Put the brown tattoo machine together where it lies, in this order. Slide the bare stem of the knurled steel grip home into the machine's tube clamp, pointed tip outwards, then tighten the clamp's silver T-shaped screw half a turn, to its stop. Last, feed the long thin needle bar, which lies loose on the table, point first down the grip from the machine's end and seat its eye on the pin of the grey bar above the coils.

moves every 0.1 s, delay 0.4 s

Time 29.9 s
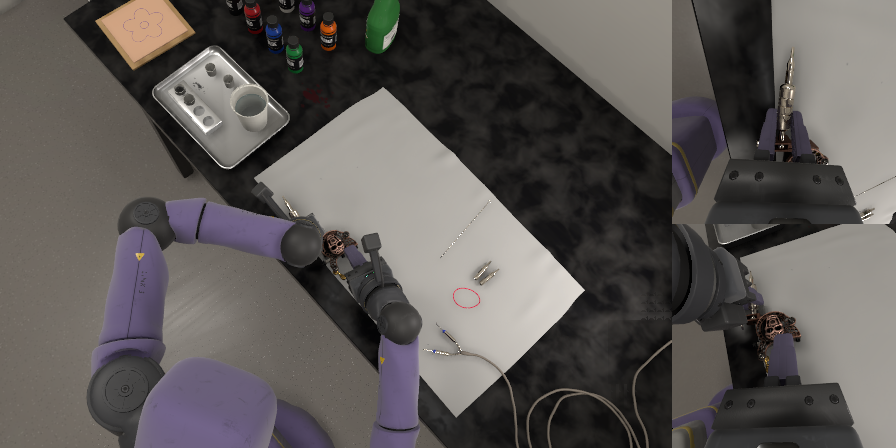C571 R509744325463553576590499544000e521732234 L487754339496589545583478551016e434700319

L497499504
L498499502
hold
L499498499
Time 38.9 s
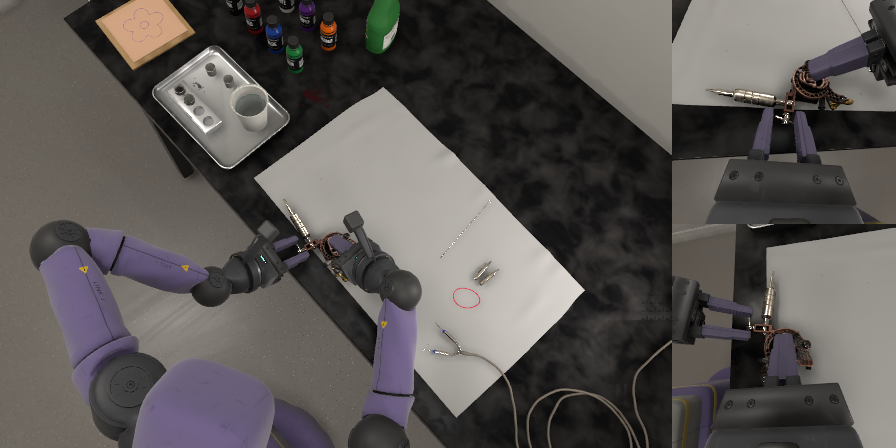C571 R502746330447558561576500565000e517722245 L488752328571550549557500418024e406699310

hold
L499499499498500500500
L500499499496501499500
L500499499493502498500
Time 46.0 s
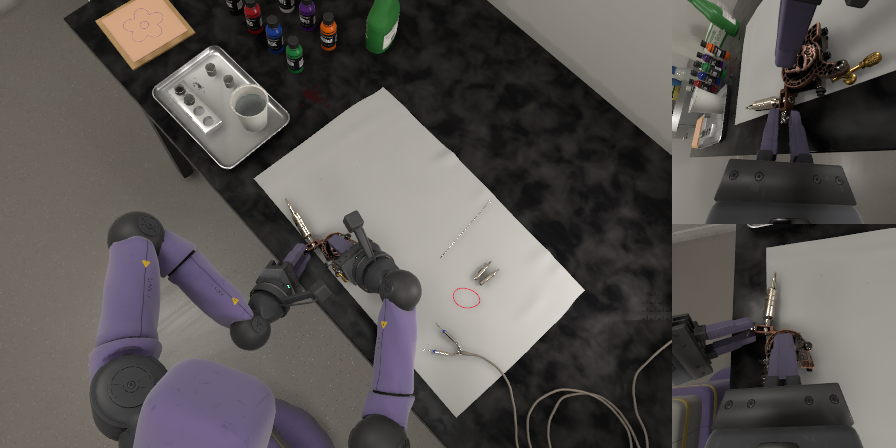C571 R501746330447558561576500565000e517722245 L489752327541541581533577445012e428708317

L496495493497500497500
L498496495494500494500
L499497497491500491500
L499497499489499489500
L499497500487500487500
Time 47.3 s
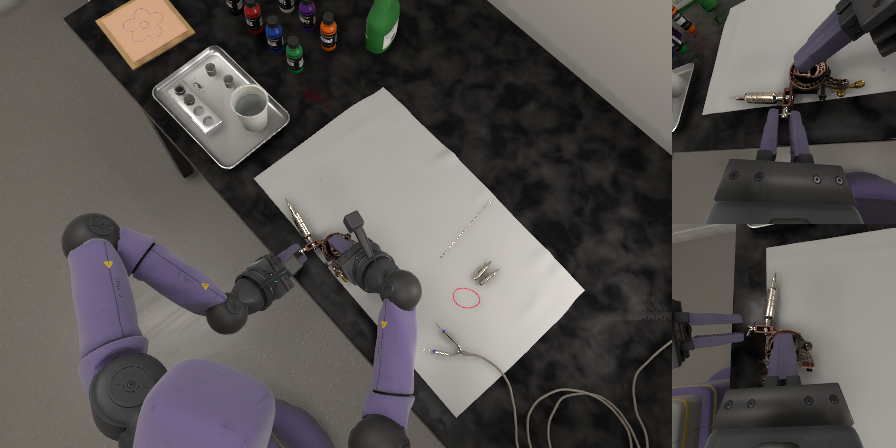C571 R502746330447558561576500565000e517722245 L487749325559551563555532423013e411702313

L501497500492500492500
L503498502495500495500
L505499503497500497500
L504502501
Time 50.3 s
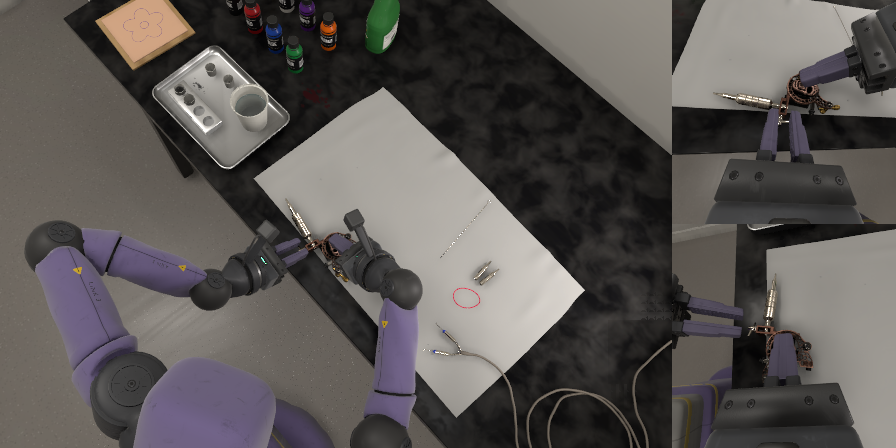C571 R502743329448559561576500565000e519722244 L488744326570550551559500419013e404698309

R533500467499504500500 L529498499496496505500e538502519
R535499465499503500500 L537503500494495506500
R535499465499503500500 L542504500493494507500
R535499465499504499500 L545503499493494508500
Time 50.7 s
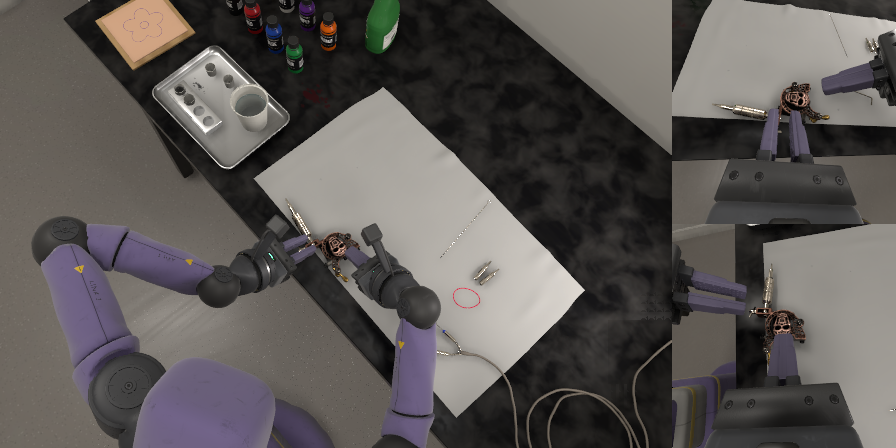C571 R514741318451560564579500561000e526726235 L496739326566554551561500421013e410698313

R534499465499503499500e511502475 L546503499493494509500
R531499468499503500500 L546504500493494508500
R527499473499503500500 L546505500493495507500
R521499478 L545509500494496506500
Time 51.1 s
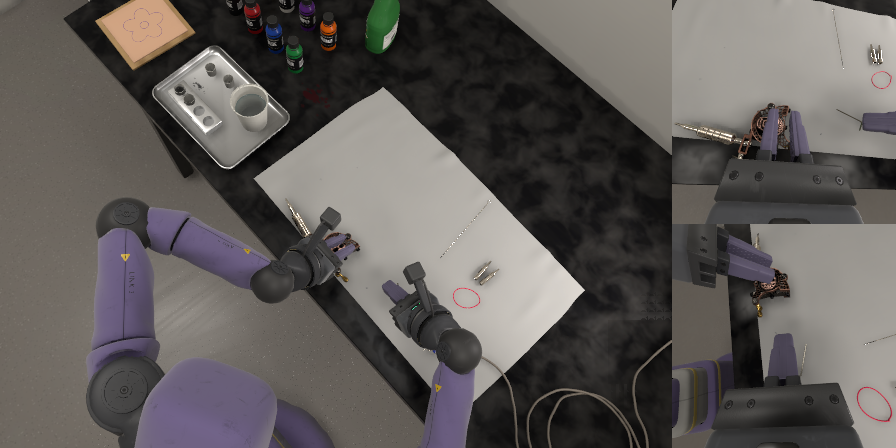C571 R528741305455561565582500557000e534729221 L513741327557565550567499426013e434699319

R516499483500501500500 L543512501496497504500
R511500488500501500500 L538513502497498502500
R506500493 L532512503498499501500
R502499496 L525510503499499501500
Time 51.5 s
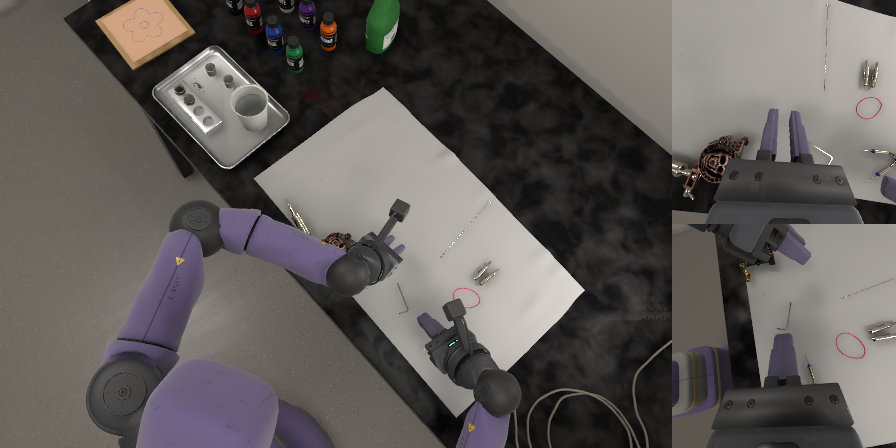C571 R541740292458562567585500553000e538729212 L537745327543578546573501432013e458698316

L519509502499499501500
L512506501
L505503501500500499500
L500501501
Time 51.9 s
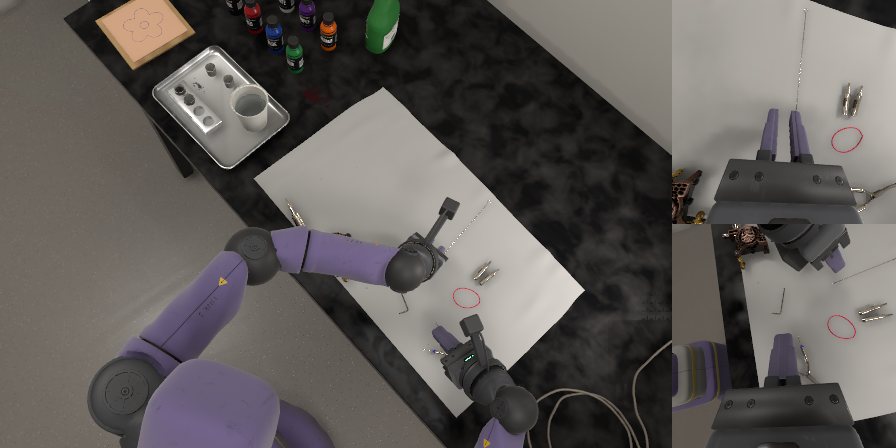C571 R544741289458562567585500553000e539728209 L551751328539581544574501433013e475701306

hold
R498499500500501500500
hold
hold
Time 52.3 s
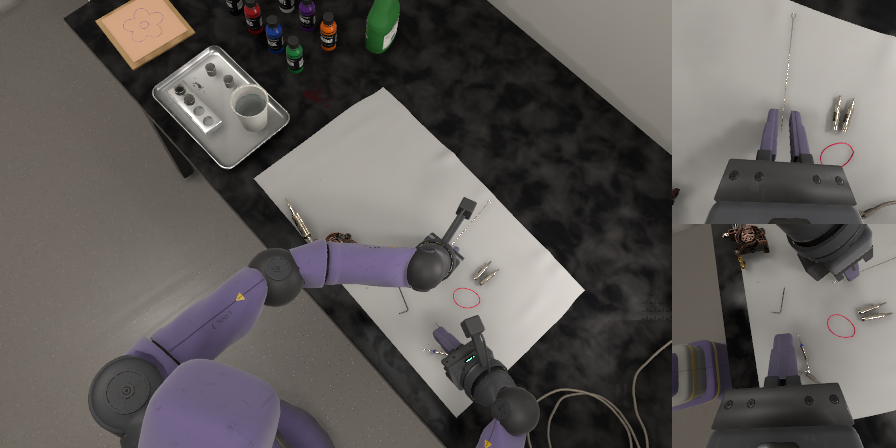C571 R544741289458562567585500553000e539728209 L554752329539581544574500433013e480703301

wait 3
R498499500 L496499499
hold
hold
L497499499
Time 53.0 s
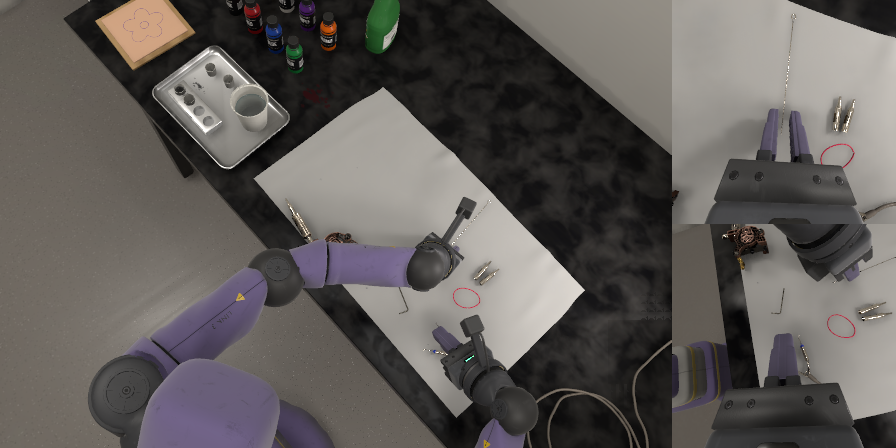C571 R544740289459562567585500552000e539728209 L554752329539581544574500433013e480703301

hold
L497499499500500500497
L498501499500500500497
L498503499
L498503498
L498502499
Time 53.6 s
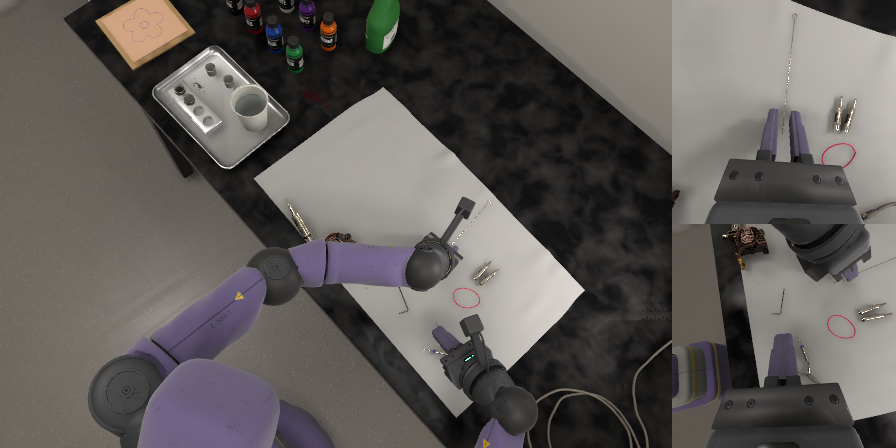C571 R544740289459562567585500552000e539728209 L553752329539581544574500433013e479703302

L497501499
L497501499
L497501499500499500503
L498500498500499500503
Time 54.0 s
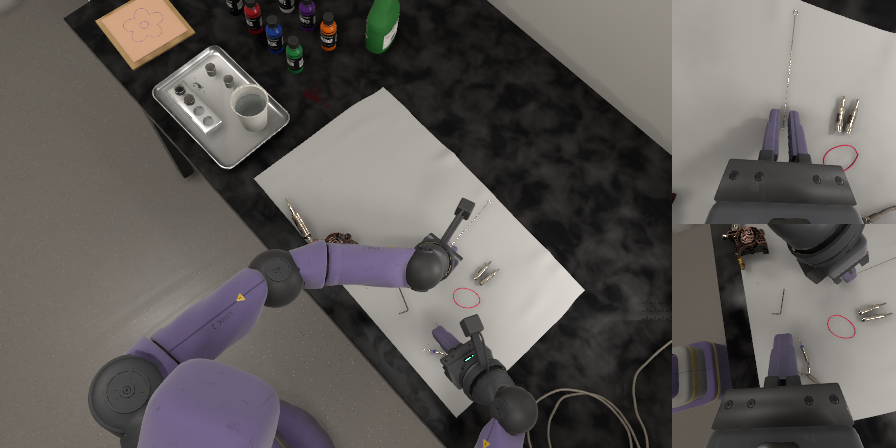C571 R544740289459562567585500552000e539728209 L554754329539581544574500433009e480704301

L497500498500500500497
L497500499500500500497
L497500499500500500497
L497500499499500500505
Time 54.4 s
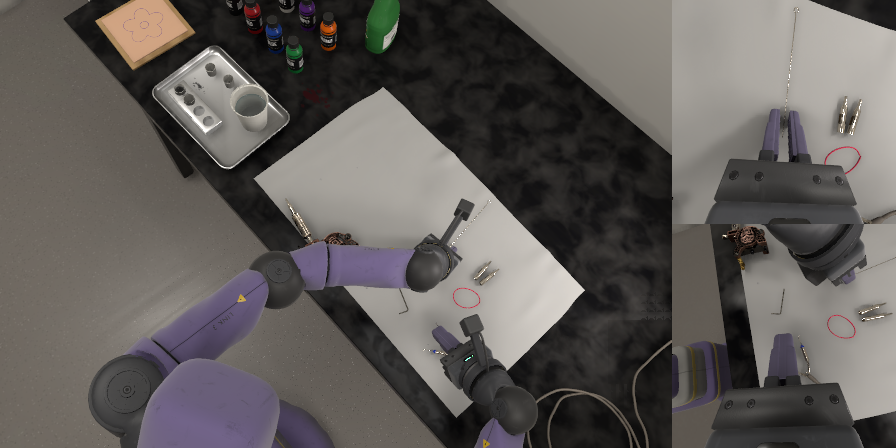C571 R544740289459562567585500552000e539728209 L554754329539581544575500434012e480704300

L497500499499500500497
L498500499500500500506
hold
hold
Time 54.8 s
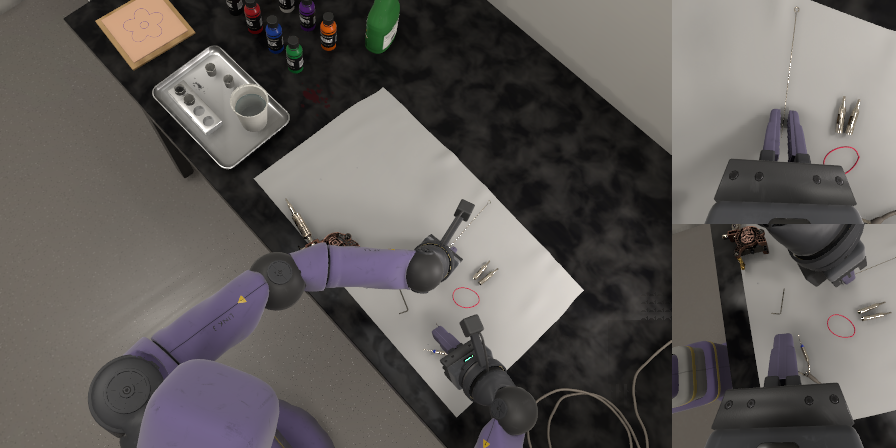C571 R544740289459562567585500552000e539728209 L554755329539581544575500434002e480704300

hold
hold
hold
hold
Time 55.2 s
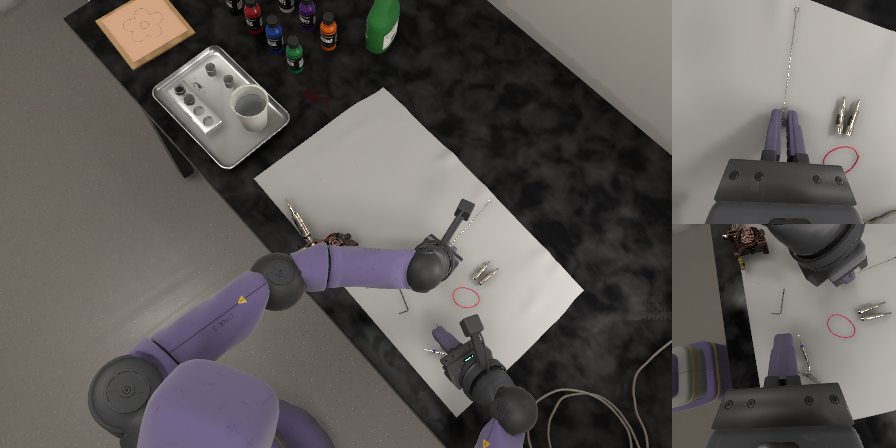C571 R544740289459562567585500552000e539728209 L554755329539581544575500434005e480704300

L497499499
L497498499
hold
L496498499
L496499499
L497500499
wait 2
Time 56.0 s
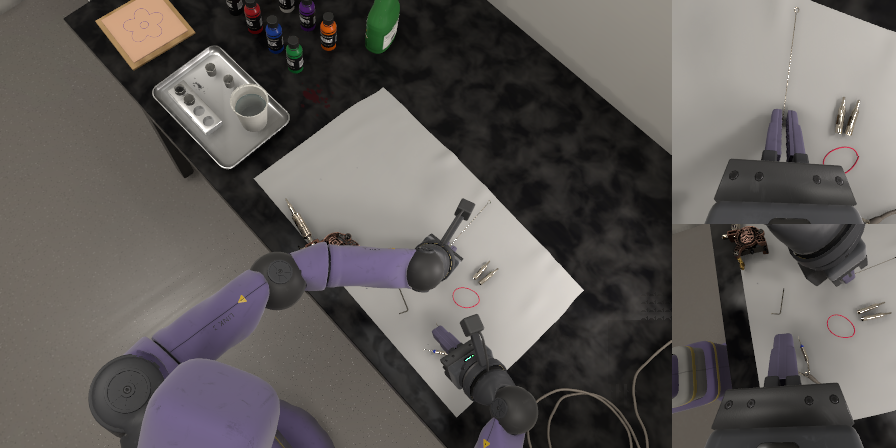C571 R544740289459562567585500552000e539728209 L554754329539581544575500434005e480704301

hold
L497500499500500500497
hold
hold
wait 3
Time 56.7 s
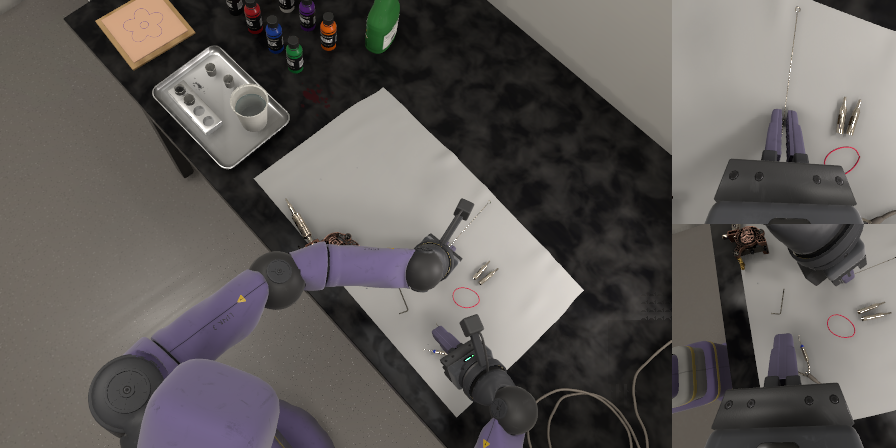C571 R544740289459562567585500552000e539728209 L553755329539581544575500434004e480704300

hold
hold
hold
L497499499
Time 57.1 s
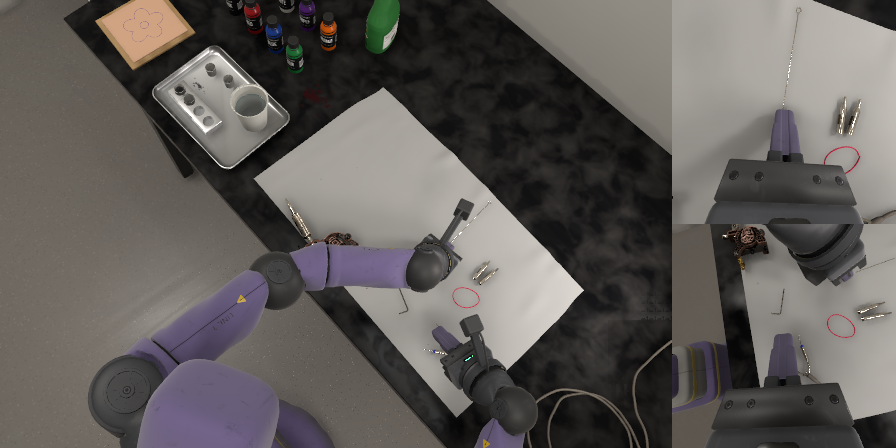C571 R544740289459562567585500552000e539728209 L553755329539581544575500434000e480704300

L497498499
L498497499
hold
L497497498
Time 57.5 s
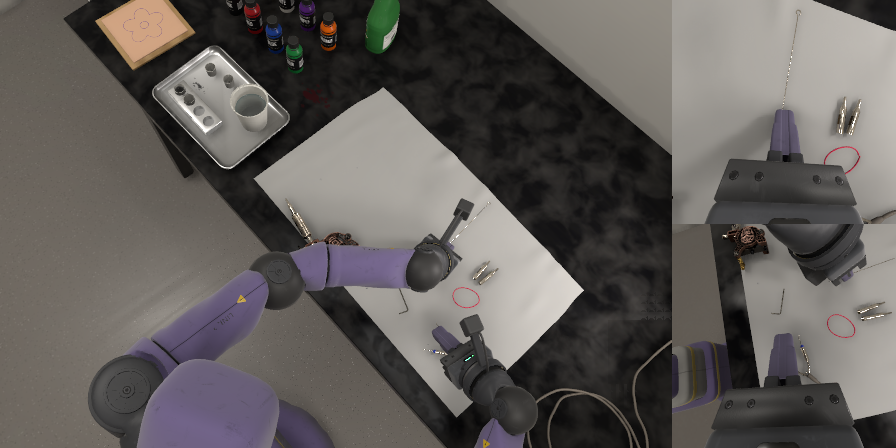C571 R544740289459562567585500552000e539728209 L553755329539581544575500434000e480704300

L497496499
L497497499
hold
hold
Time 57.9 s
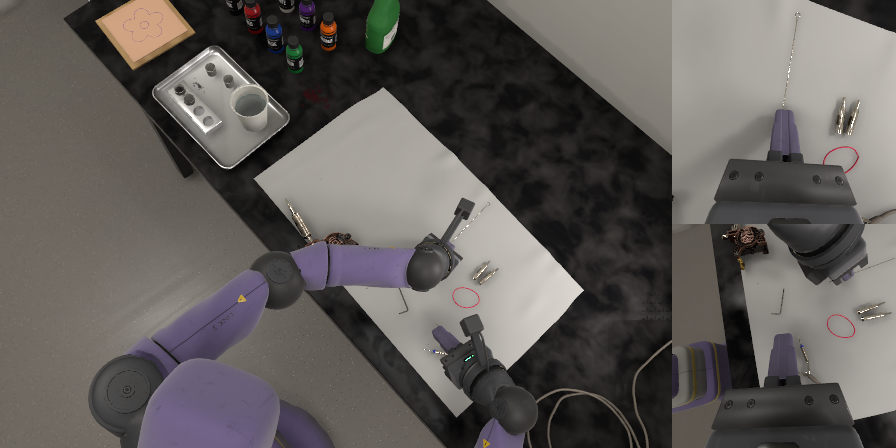C571 R544740289459562567585500552000e539728209 L554754329539581544575500434000e480704301

L496499499500503500507
L495499500500506499500
hold
L497499499500501500500
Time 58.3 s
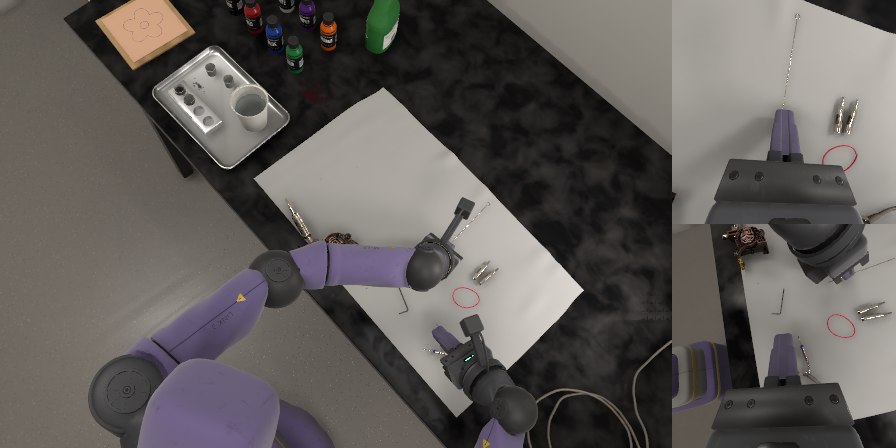C571 R544740289459562567585500552000e539728209 L553753329539581544575500434000e480704301

hold
hold
hold
hold
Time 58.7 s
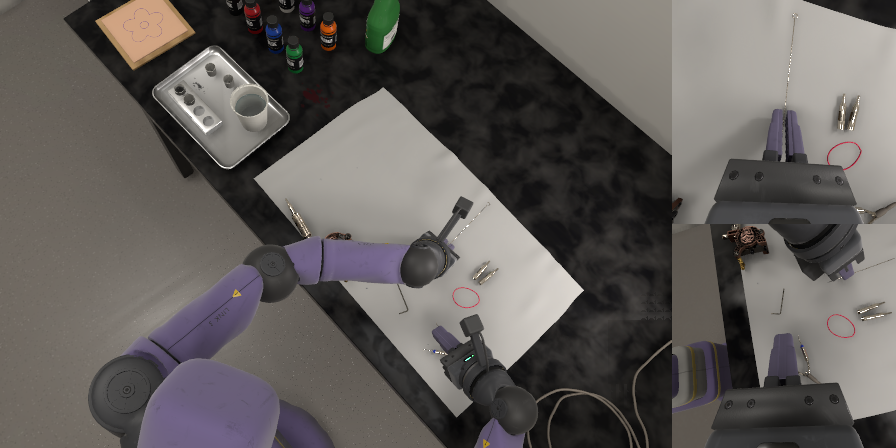C571 R544740289459562567585500552000e539728209 L553753330541581542571500430004e478704303

L498500499
L498501499
L498501499
L497501499
hold
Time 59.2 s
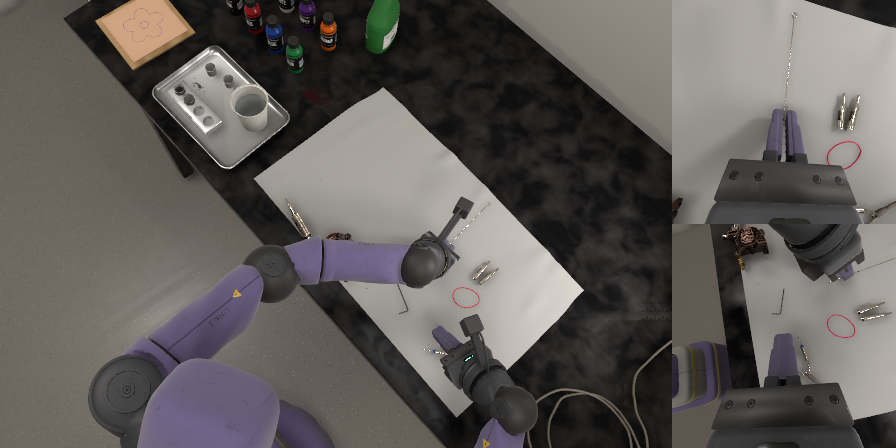C571 R544740289459562567585500552000e539728209 L553754330541581542571500430004e478704302

hold
hold
L498499499500500500497
hold
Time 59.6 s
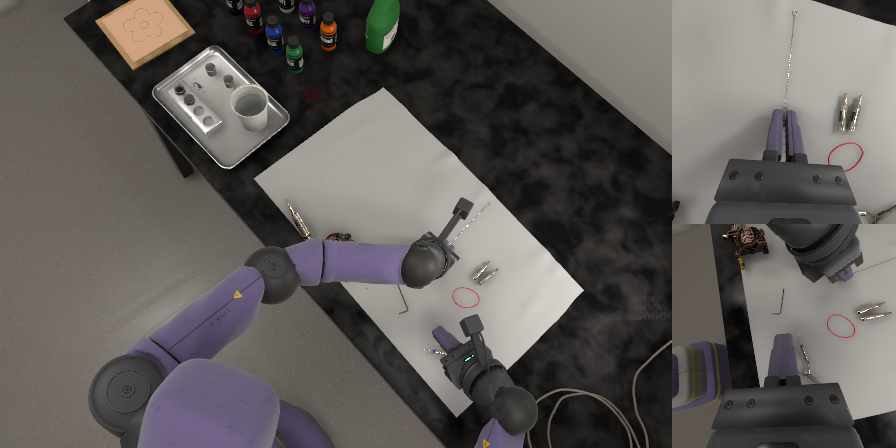C571 R544740289459562567585500552000e539728209 L553754330541581542571500430004e478704302

hold
L497499498500500500506
hold
hold
hold
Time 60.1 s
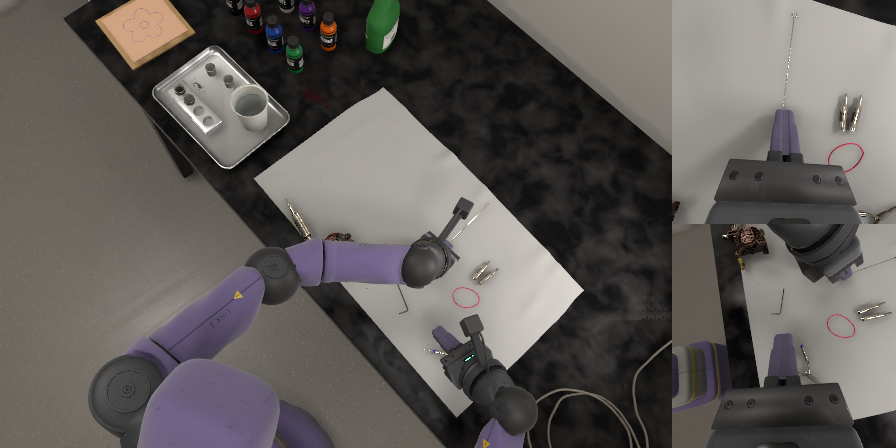C571 R544740289459562567585500552000e539728209 L553754330541581542571500430000e478704302

hold
hold
hold
hold
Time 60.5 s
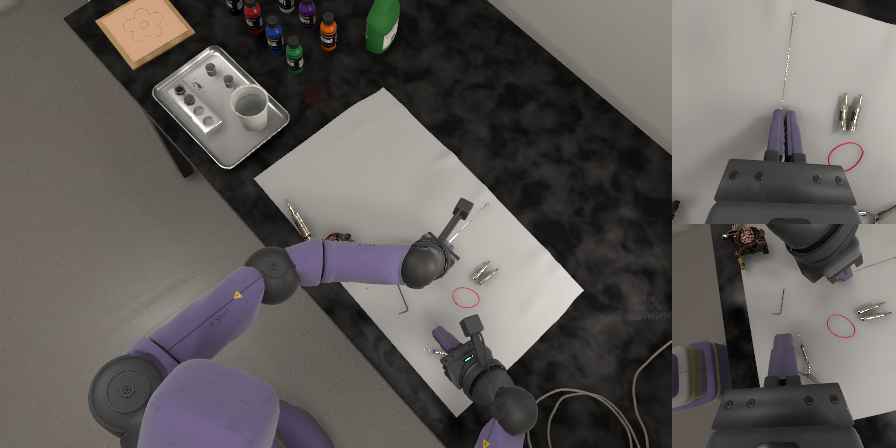C571 R544740289459562567585500552000e539728209 L553754329541581542571500430002e478704302

hold
hold
hold
hold
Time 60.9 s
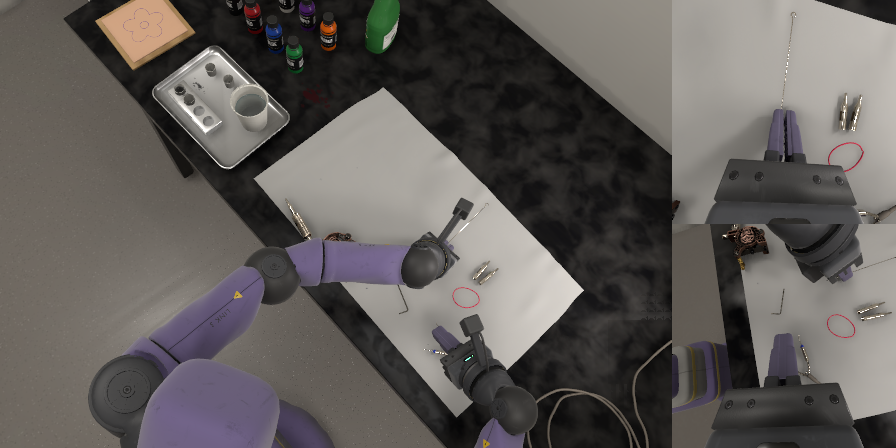C571 R544740289459562567585500552000e539728209 L553754329541581542571500430002e478704302

hold
L497498499
L497497499
L498497499
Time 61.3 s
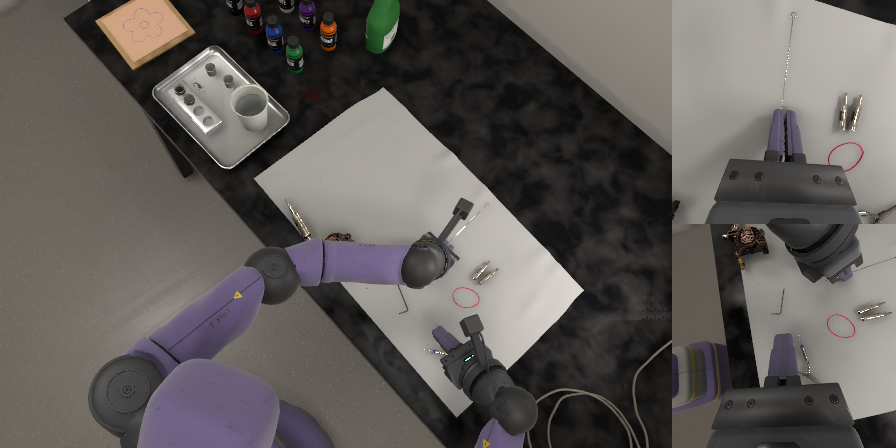C571 R544740289459562567585500552000e539728209 L553754329541581542571500430002e478704302

L498497499
hold
hold
hold
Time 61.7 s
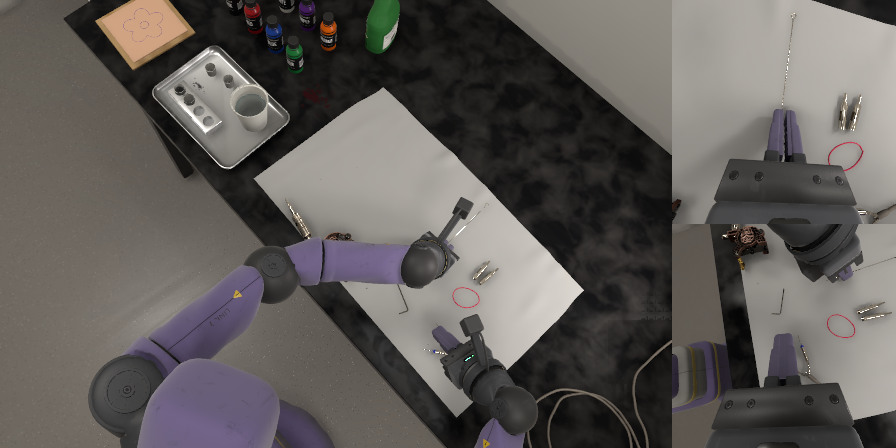C571 R544740289459562567585500552000e539728209 L553754330541581542571500430002e478704302

L495499499499501501506
L494499498498502502500
L495499498
hold
hold
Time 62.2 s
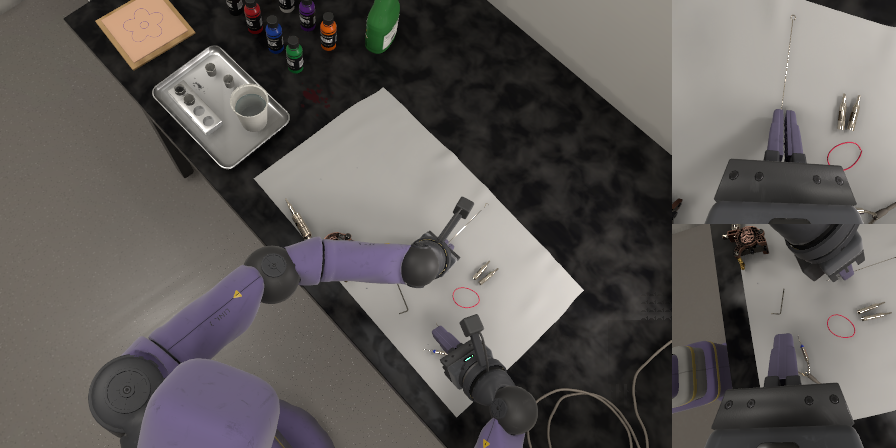C571 R544740289459562567585500552000e539728209 L553754330541581541571500430002e478704303

hold
hold
L498500499
L497501499
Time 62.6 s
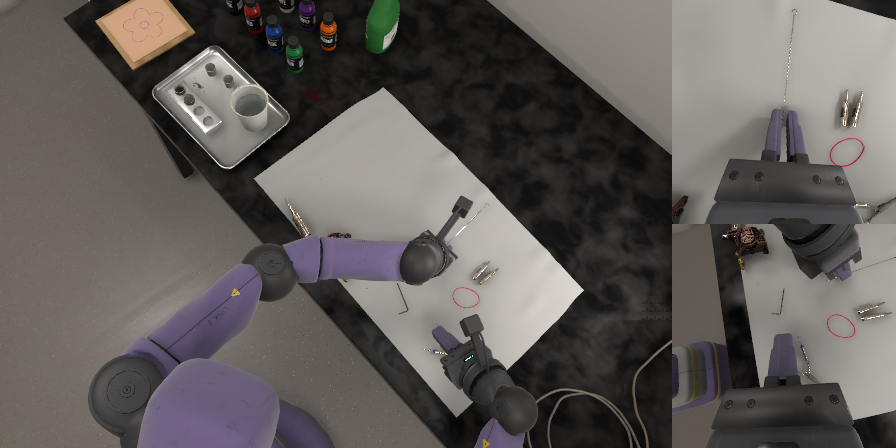C571 R544740289459562567585500552000e539728209 L552754329540583540570500429006e477704303

L497501499
L497501499
L498501499
L498501499
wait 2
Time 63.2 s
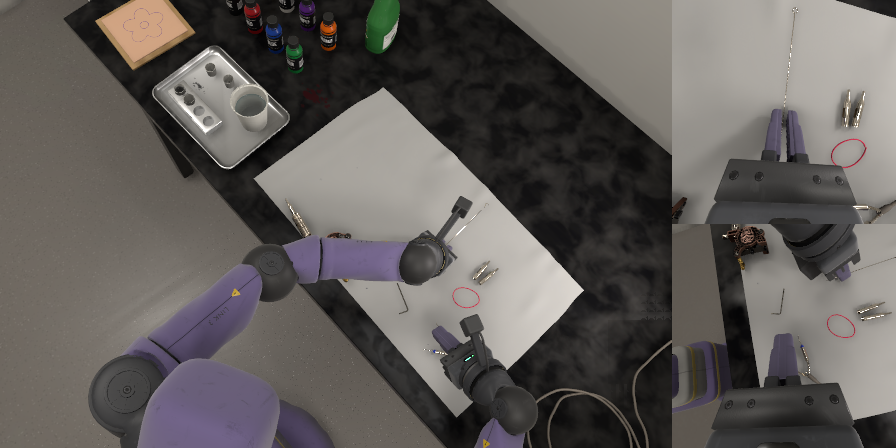C571 R544740289459562567585500552000e539728209 L552755330540582540570500429006e477704303

hold
L497501498500500500497
hold
L498501499
L498501499499500500509
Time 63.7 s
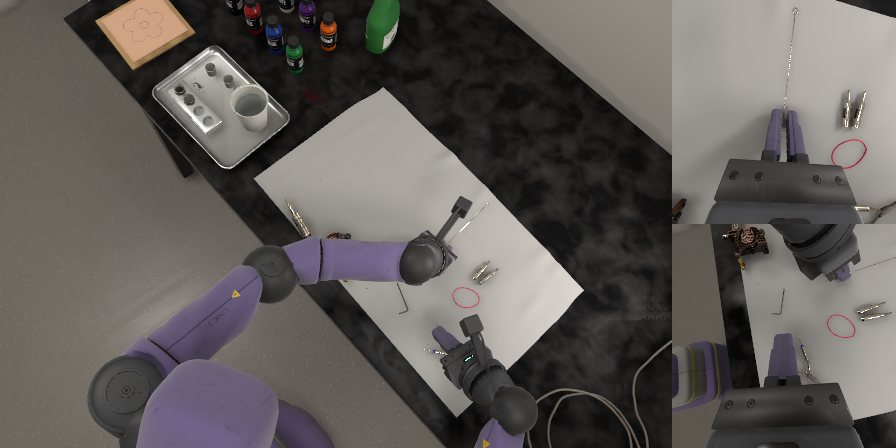C571 R544740289459562567585500552000e539728209 L552755330540582540570500429006e478704303

hold
L497501499500500500497
hold
hold
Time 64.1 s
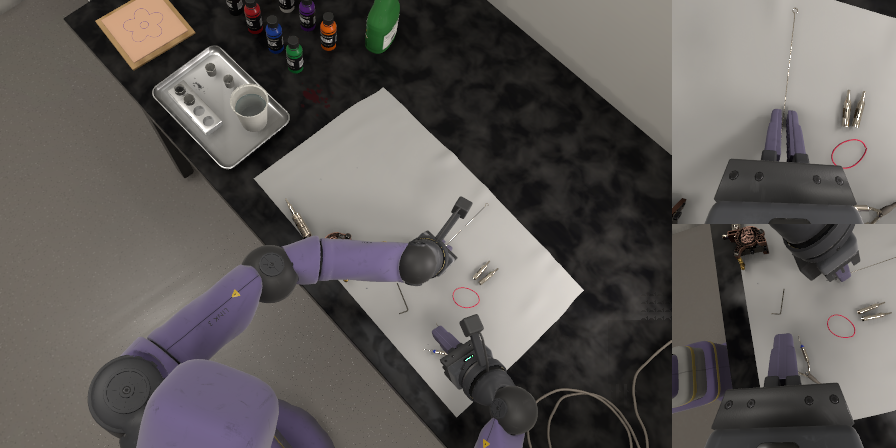C571 R544740289459562567585500552000e539728209 L552755330541582539570500429000e477704303

hold
hold
L498500499
hold
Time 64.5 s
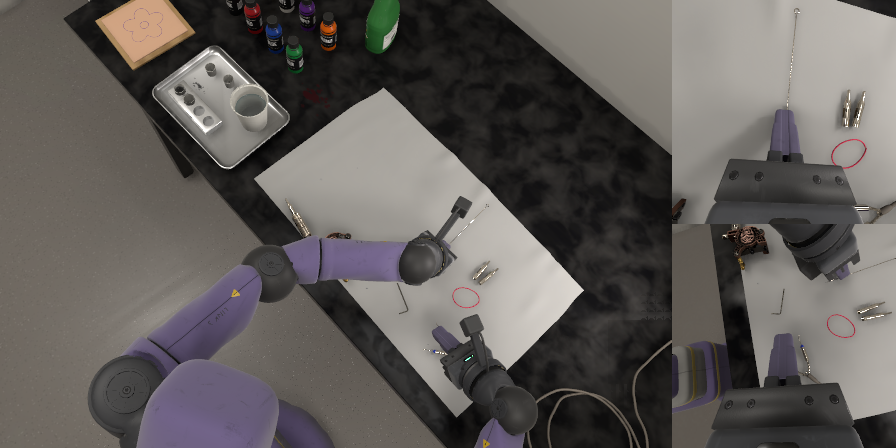C571 R544740289459562567585500552000e539728209 L552755330541582540570500429000e477704303

L497499499
L497498499
hold
R498499499 L498497498
hold
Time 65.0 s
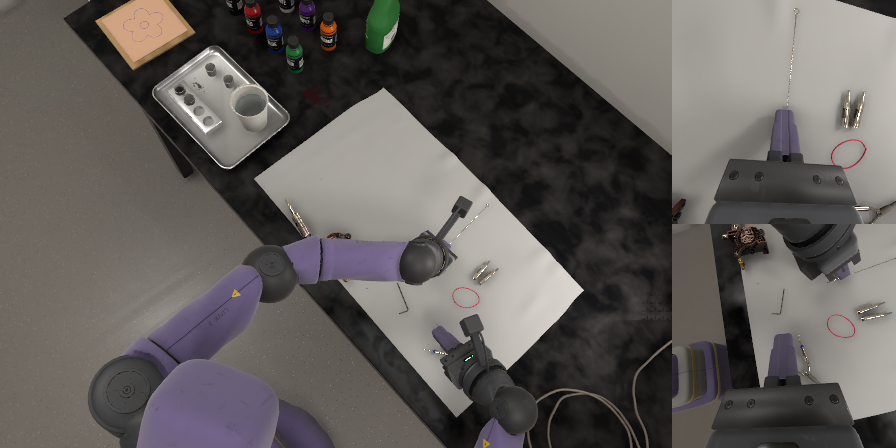C571 R544741289459562567585500552000e539728209 L552755330541582539570500429000e477704303

L497497499
hold
hold
hold
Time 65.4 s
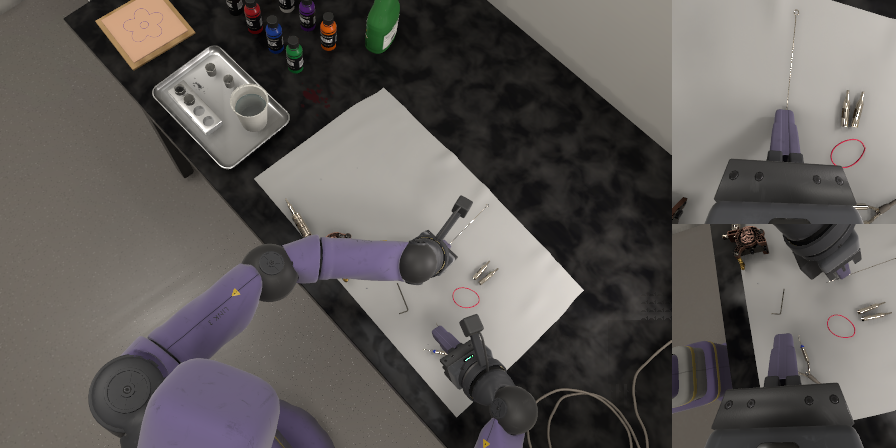C571 R544740289459562567585500552000e539728209 L552754330540583539570500429000e477704303

L498499498500500500514
L498499498500500500508
hold
hold
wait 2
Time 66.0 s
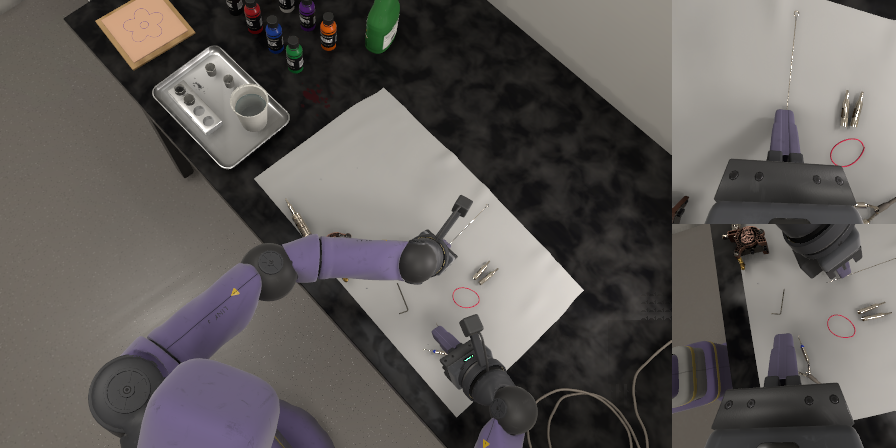C571 R544740289459562567585500552000e539728209 L552754330540583539570500429002e477704303

hold
hold
L497499499500500500503
L497499499500500500503
L498499499500500500503
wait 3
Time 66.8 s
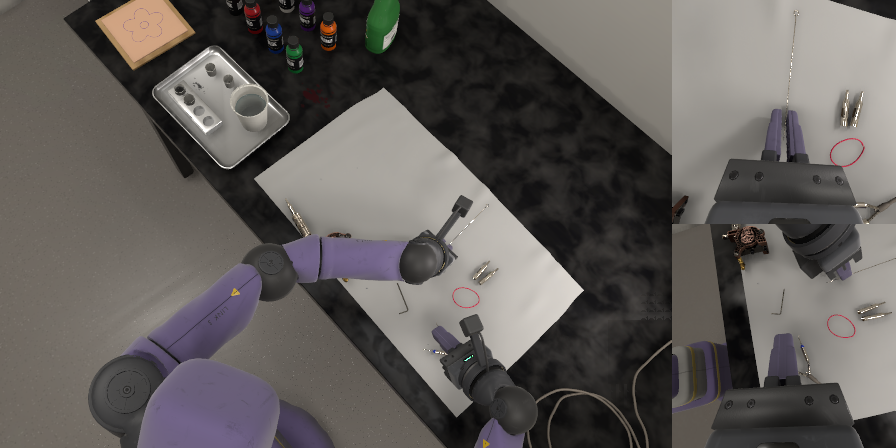C571 R544740289459562567585500552000e539728209 L552754330540583539570500429008e477704303

hold
L497498499500500500503
L497498499500500500503
L497499498500500500495
hold
L498499499
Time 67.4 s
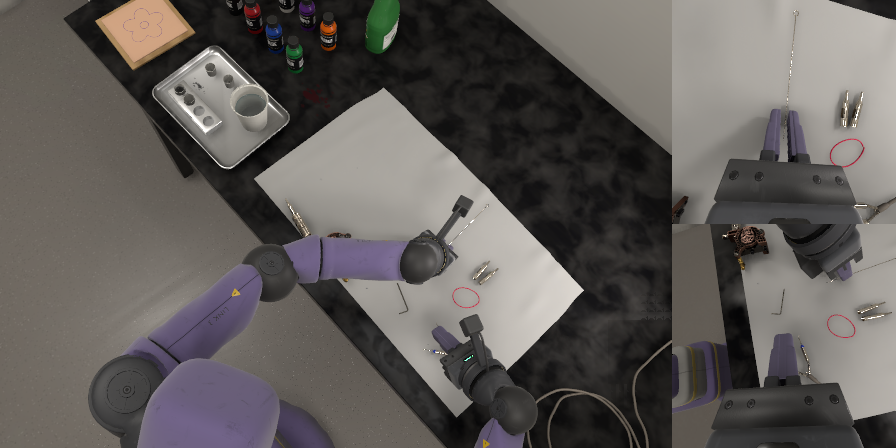C571 R544740289459562567585500552000e539728209 L552754330540583539570500429011e477704303

hold
hold
hold
hold
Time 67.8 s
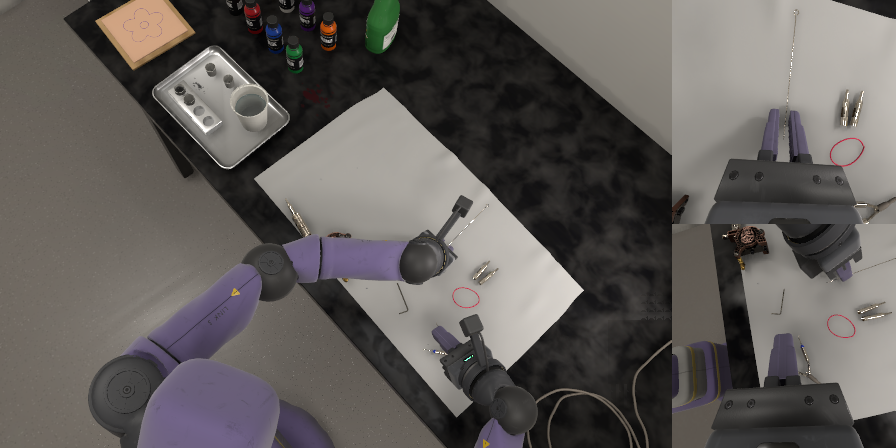C571 R544740289459562567585500552000e539728209 L552754330540583539570500429002e477704303

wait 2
R500501504500502500500 L497499499500500500506
R502504511501504500500
R504509521501508500500 L498499498
R506513530502512500500 L498499498501500499500
R507514534502514500500 L498499499
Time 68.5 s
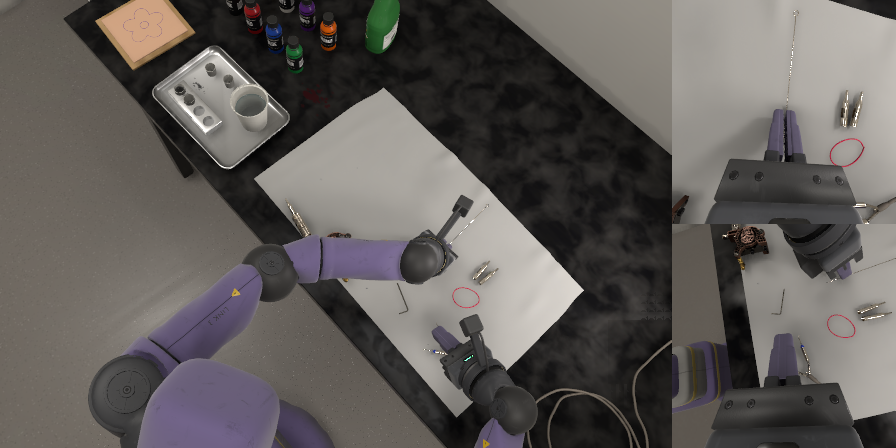C571 R544741291460561568586500550000e539728210 L552754330540583539570500429005e477704303

R507513533502514500500 L498499499500499499500
R506512526502511500500 L498499498
R505511519502509500500
R502510511501506500500 L498499498501500500500
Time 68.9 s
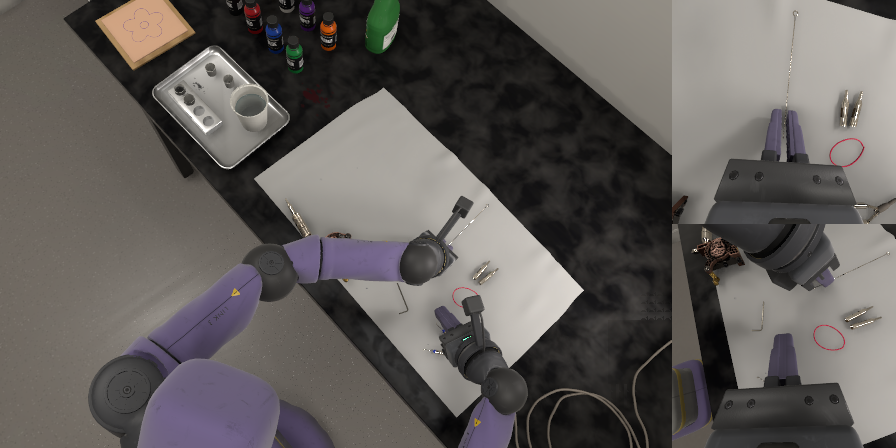C571 R547747305472559575594500535000e536729218 L552754330541582540570500429006e477704303

R500509504
R500507500 L498499498
R499505499
hold
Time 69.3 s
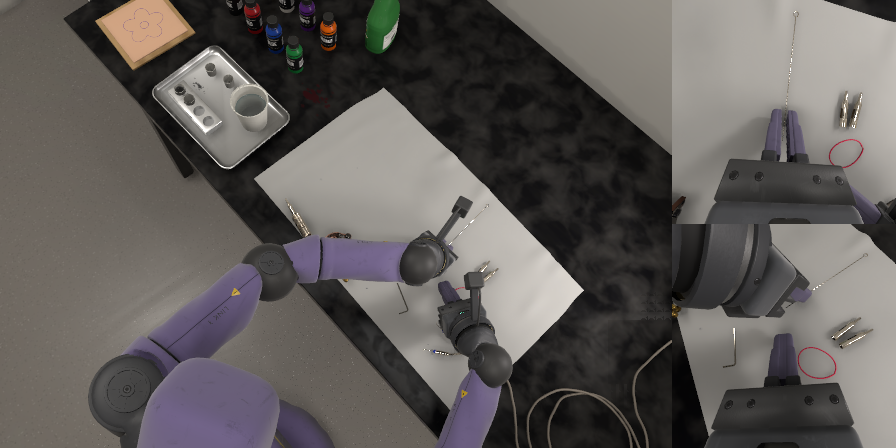C571 R550752312480558579597500525000e532729224 L552754329541582541571500429006e477704303

R498501498
hold
R499502498500500500500
hold
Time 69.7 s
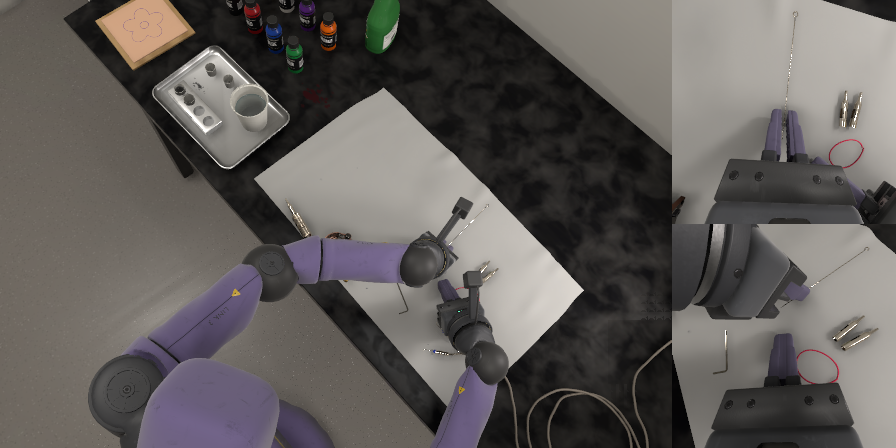C571 R550754312480558579597500524000e532729225 L552754329541582541571500429006e477704303

hold
hold
hold
L499499498
hold
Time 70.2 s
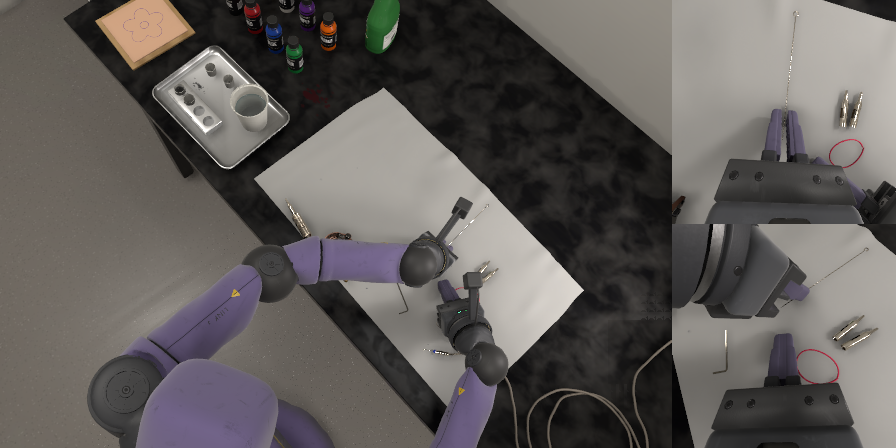C571 R550754312480557580597500524000e532729225 L552754329541582541571500429006e478704303

L499499498
hold
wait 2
L498500499
L498500500500499500500
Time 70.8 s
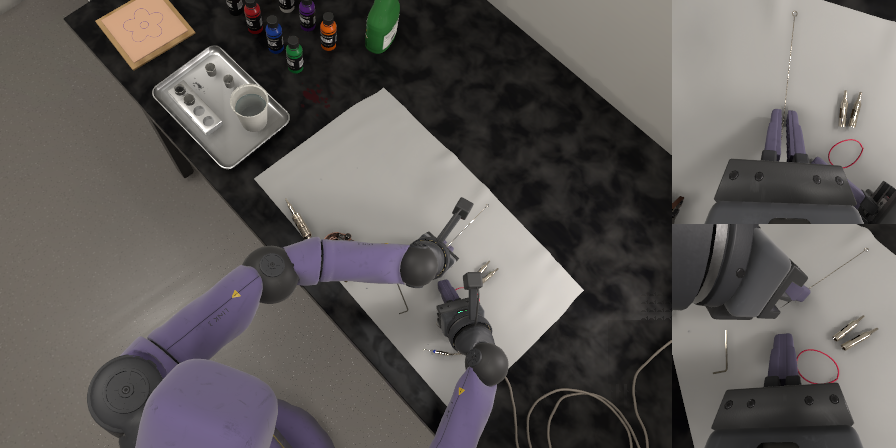C571 R550754312480557580597500524000e532729225 L552754329541582541571500429006e478704302

L498500499
L498500499
L497500500500503500500
L497499501500505500500
L496499502500505500500
L495499502500505499500
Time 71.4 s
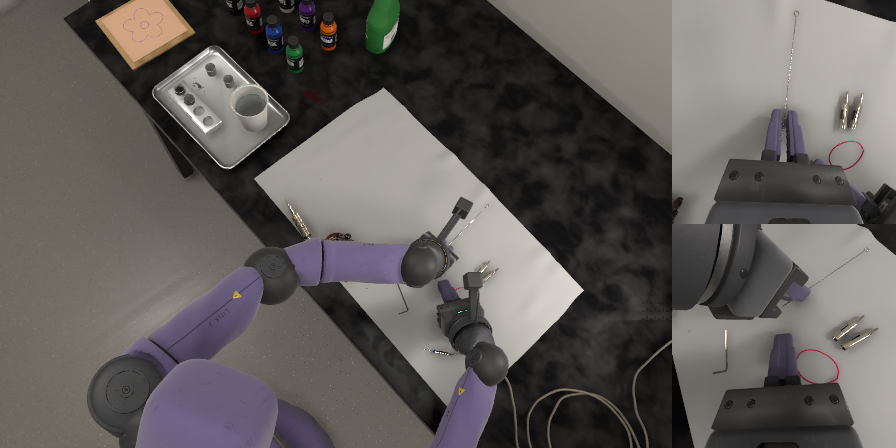C571 R550754312480557580597500524000e532729225 L552754329540582541571500430006e478704302

L495499502500505499500
L496499502500506500500
L497499501500506500500
L496499502500505500500
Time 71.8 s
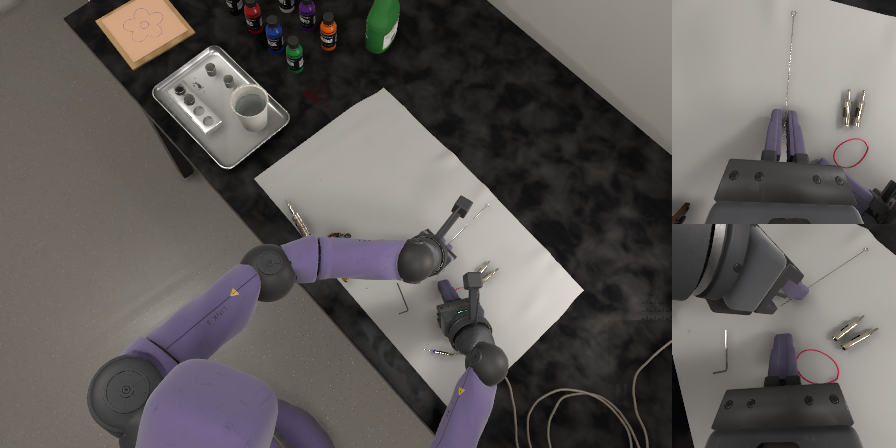C571 R550754312480557580597500525000e532729225 L551754331544582538566500424006e476705304

L496499502500505500500
L496499501500505500500
hold
L498499499500501500500
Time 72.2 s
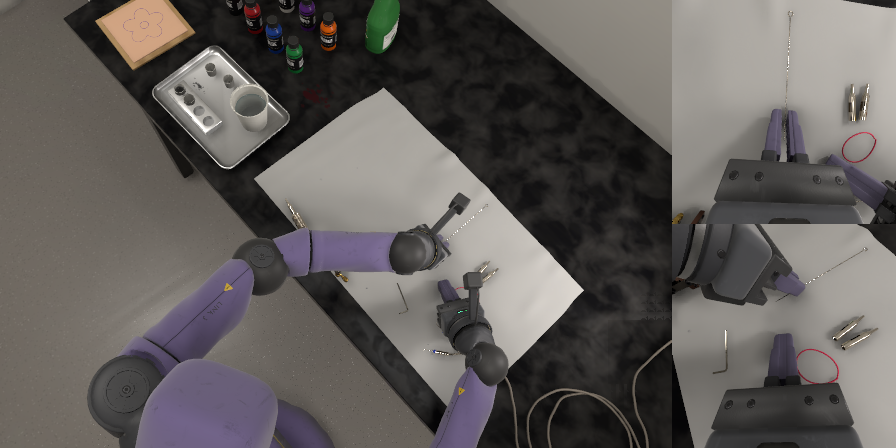C571 R550754312480557580597500524000e532729225 L551754332546582534560500420006e473705306

hold
L499498498
L499497497
L499496497
